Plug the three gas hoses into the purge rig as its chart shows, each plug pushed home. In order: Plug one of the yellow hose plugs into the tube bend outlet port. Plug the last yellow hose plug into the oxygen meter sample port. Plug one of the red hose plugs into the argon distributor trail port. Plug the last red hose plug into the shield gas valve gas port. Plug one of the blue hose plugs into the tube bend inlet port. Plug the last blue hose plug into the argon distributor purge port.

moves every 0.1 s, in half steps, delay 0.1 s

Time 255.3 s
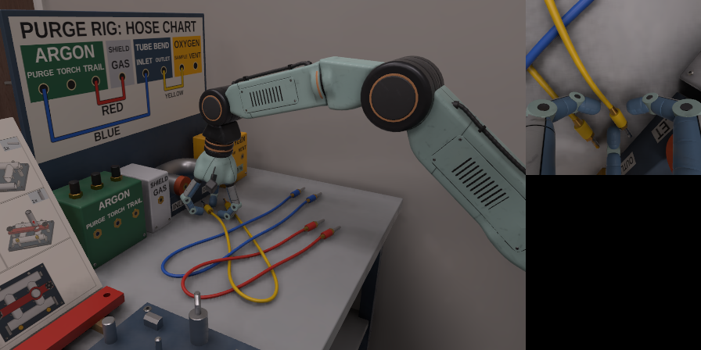C522 R471611455485599508413483547037t500474632i523513632m477514633e553533404

R498498501
Rt500499501
hold
hold
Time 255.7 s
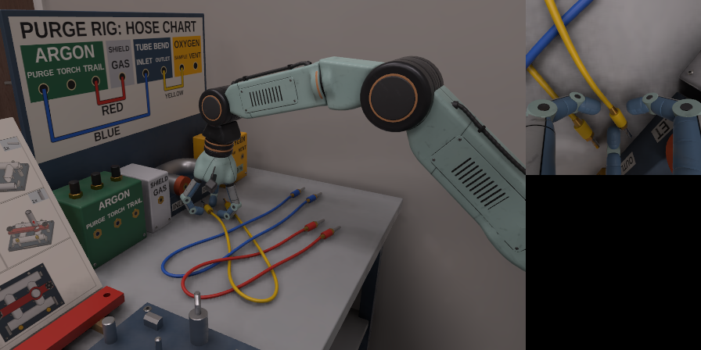C522 R470610455485599508413483547037t500474633i523513632m477514633e553533404

Rt500499500
Rt500504500i496498500m504497500
hold
Rt500504500i496498500m504497500
Rt500503500i496498500m505497500
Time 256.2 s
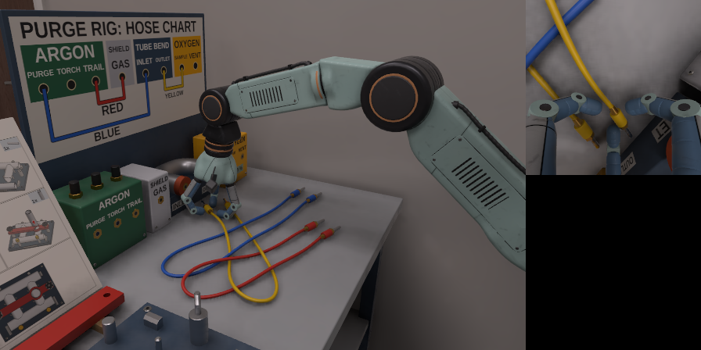C522 R471610455485599508413483547031t500477633i520512632m479512633e553533404

Rt500503500i496498500
Rt500503500i496498500m505498500
Rt500503500i496497500m505498500
Rt500504500i500499500m505497500
